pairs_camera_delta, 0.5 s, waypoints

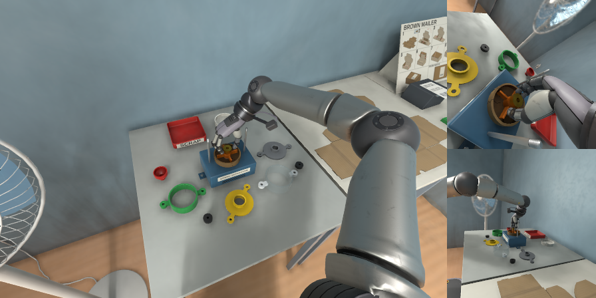R 14 -4 652, 2 67 74, -95 25 -19, 31, tips 13 18 104, 20 61 105, 5 61 105, -8 35 48. Base. Head -22 48. Camera 581, 0 -67 -74

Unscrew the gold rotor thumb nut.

position x=-1 y=+1 z=-2 rotation rx=+0.6 ry=+37.8 rz=+43.3 grip=+3 thumb thumb_x=+0 thumb_y=-2 thumb_z=+0 index index_x=+0 index_y=+1 index_z=+0 middle middle_x=+1 middle_y=+1 middle_z=+0 ring ring_x=+0 ring_y=-1 ring_z=+7 | base forward=+0 left=+0 turn_left=+0.0 | head pan=+0.1 tilt=+0.0
